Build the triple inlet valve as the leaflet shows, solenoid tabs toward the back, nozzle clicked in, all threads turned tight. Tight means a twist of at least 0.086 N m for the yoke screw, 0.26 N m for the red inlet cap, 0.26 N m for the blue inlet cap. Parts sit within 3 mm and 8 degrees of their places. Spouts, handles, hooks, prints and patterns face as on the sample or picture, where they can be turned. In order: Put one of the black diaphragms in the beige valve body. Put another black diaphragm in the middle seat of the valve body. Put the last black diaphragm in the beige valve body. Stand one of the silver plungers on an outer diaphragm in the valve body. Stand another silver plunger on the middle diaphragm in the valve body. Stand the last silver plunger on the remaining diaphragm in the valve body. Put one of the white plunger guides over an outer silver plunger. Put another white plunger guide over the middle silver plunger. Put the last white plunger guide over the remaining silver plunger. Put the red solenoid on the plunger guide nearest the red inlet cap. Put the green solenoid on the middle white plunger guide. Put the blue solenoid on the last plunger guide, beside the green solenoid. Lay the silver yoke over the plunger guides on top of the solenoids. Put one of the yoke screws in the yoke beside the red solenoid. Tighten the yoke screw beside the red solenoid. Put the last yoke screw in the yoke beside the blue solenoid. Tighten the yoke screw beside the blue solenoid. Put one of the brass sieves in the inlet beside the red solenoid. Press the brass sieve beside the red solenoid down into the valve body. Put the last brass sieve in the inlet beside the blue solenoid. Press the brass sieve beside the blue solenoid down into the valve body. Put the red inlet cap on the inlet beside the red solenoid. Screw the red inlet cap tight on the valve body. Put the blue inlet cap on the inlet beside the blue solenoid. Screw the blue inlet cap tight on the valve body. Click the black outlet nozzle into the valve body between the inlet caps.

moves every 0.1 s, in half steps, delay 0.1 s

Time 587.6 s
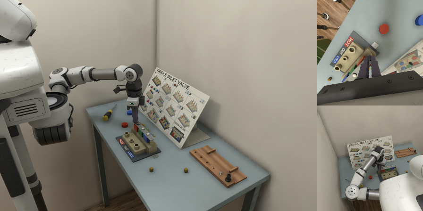C528 R473642480500600500510501600008e387600502

hold
hold
hold
hold
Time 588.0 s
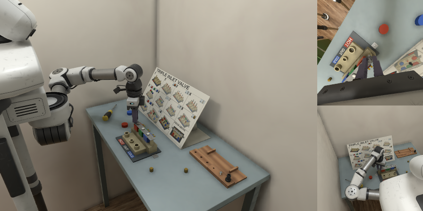C528 R472642480500600500509501600015e387600502

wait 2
R500500498500450500500
R501500496500400500500
R500500498500378500500
R500498500500378500500
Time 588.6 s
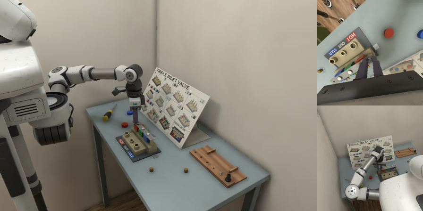C528 R473642480500600500474500597015e386597502

R500498500500378500500
R500500500500378500500
R500500500498378500500e497452485
R500500500498378500500
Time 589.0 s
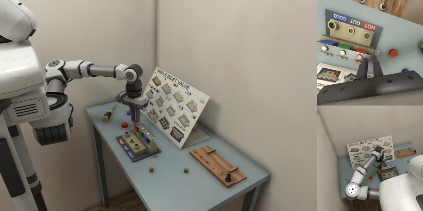C528 R473642480500600501409500541015e385589500

R500500500500378500500
R500500500500378500500e499484494
R500500500500378500500e498492498
R500500500498376500500e500508502
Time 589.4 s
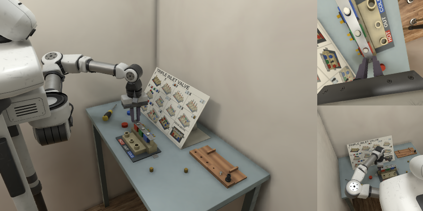C528 R473642480500600500411500454015e384580497

R500498500500376500500e498498500
R500500500500378500500e500506502
R500500500500378500500e500496498
R500500498498378500500e498500500
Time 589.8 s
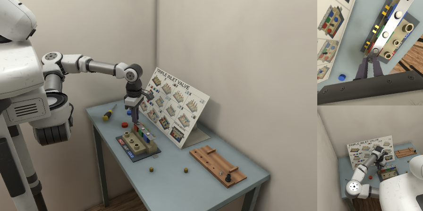C528 R473642480500600500481500402015e384580497

R500500500500378500500e498494498
R500500500500378500500e500500500
R500500500500378500500e500498500
R500500500500378500500e500504502
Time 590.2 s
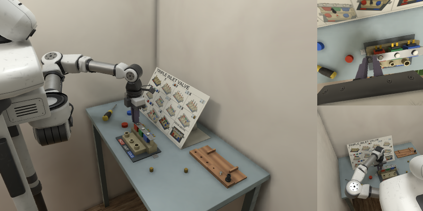C528 R473642480500600500564500424015e384580497

R500500500500376500500e500500500
R500500500500376500500e500502500
R500498500500378500500e500498500
R500500500498378500500
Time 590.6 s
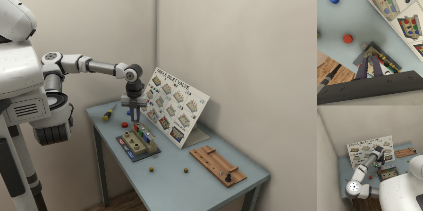C528 R473642480500600500600500503015e384580497

R500500500498378500500e503492496
R500500500500386502500e500494498
R500500500500428500500
R500500500500472500500
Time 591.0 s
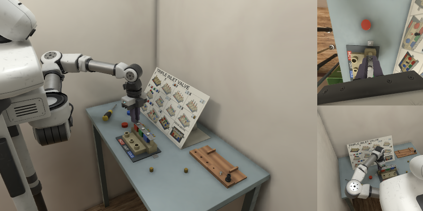C528 R473642480500600500562500579015e384578496

hold
hold
R500500500500500500485
hold
hold
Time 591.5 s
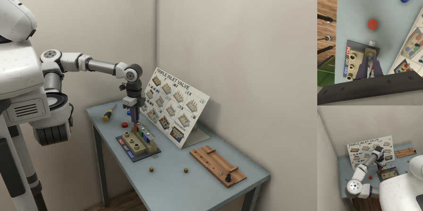C528 R473642480500600500551500586015e384577496

hold
hold
hold
R500500500500510500500
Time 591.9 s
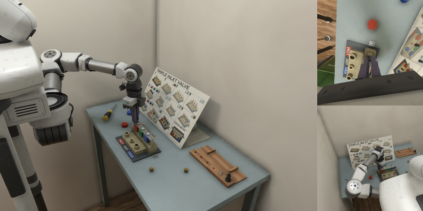C528 R473642480500600500551500586008e384577496

R500500500500550500500
R500500502500594500500
R500500502500618500500
R500500502500622500500e503548517
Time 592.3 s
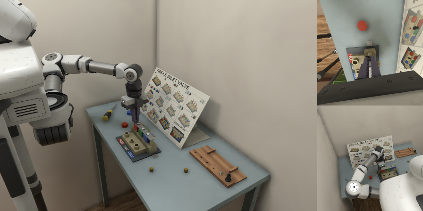C528 R473642480500600500584500554008e384581497

R500500502500622500500
R500500502500622500500
R500500502500622498500
R500500502500622498500e504548511
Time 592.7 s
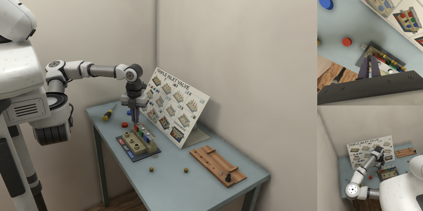C528 R472642480499600500595501467008e385590500

R502500502500622498500
R502500502500622498500e500502500
R502500502500622498500
R502500502500622498500e500504500
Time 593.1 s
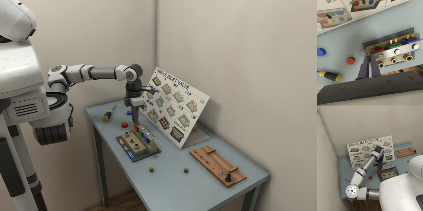C528 R472642480499600500523500403008e386596502

R502500502500622498500e496498499
R502500500500622498500
R502500500500622498500e496498499
R502500500500622498500e498492498
